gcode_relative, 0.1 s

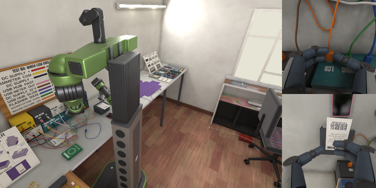R 317 -386 928, 0 0 -100, 11 99 0, 19, tips 0 -19 130, 12 18 130, -12 18 130. L 531 -164 841, 3 -11 -99, 37 93 -10, 11, tips 0 17 127, 12 -8 129, -12 -14 131. Base. Camera -447 716 1757, 28 -82 -50, -94 -33 2

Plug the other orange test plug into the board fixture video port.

T1 G91 G1 X0.0 Y0.0 Z0.0 A0.0 B0.0 C0.0 S19.6
T2 G91 G1 X0.8 Y-0.6 Z0.3 A-0.7 B0.3 C-0.1 S0.0
